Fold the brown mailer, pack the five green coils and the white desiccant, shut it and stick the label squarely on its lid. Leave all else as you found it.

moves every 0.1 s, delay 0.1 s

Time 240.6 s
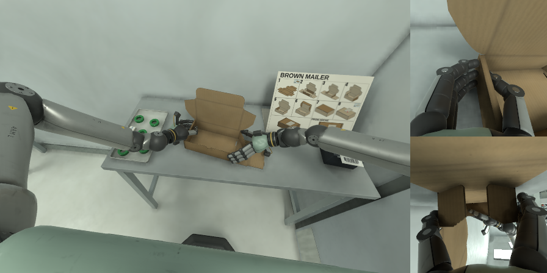C551 R533643354418553523473500404126t500418640i523577645m500579644r477580644e628568279 L485644381552545573585486448006t500517644i523492645m500493646r477493646e396556316

hold
Rr500497501
hold
Rr500498500 L500512499506500501500e511514506
Rr500498500 L500514500508500501500e517512509
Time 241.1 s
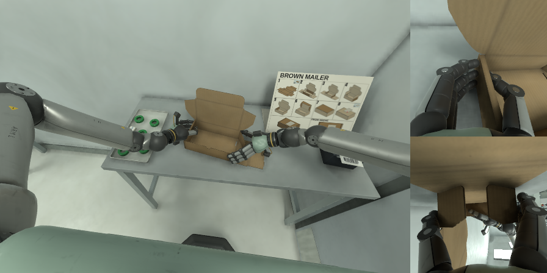C551 R533643354418553523473500404126t500416640i523577645m500579644r477579644e629567279 L485643382552545573585487448006t500517644i523492645m500493646r477493646e396555316

Rr500499500 L500515500508500501500e516514508
Rr500501500 L500516501507499501500e513518506
Rr500500501 L501516501e513522506
Rr500497502 L501517501508500500500
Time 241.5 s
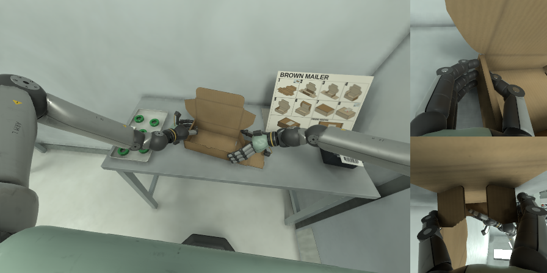C551 R533643354418553523473500404126t500416640i523577645m500579644r477579644e629567280 L485644382551545573585488448006t500517644i523492645m500493646r477493646e399552319

Rt500499500r500500501
hold
Rr500502499
Rr500500499
Rr500503498 L500516501
Rr500502498 L501514501506499500500
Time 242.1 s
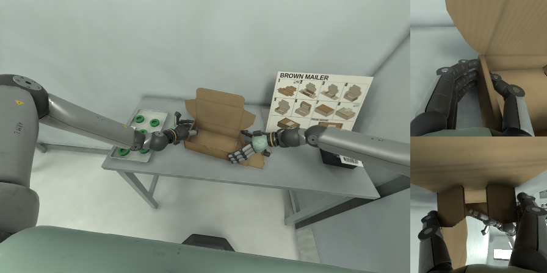C551 R533643354418553523473500404126t500415640i523577645m500579644r477580644e629568280 L485644382551545573585488448006t500517644i523492645m500493646r477493646e399552319

Rr500499500 L501511501504499500500e501521500
Rr500498501 L501508501504500499500e498519498
L501504501503500499500e497516498
Rr500499501 L501501501501499499500e497510498
